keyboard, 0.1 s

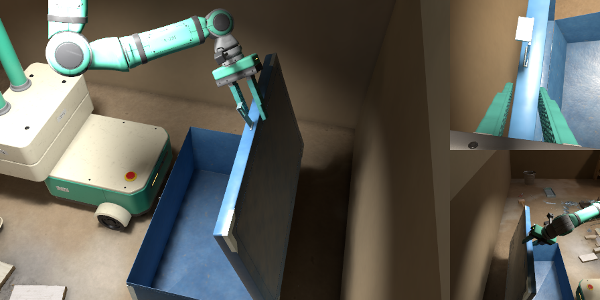R 87 845 875, 39 76 -51, -81 55 19, 39. Camera 1503, 0 75 66, 100 0 0

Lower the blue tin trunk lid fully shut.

> a26 f13 w6 z11
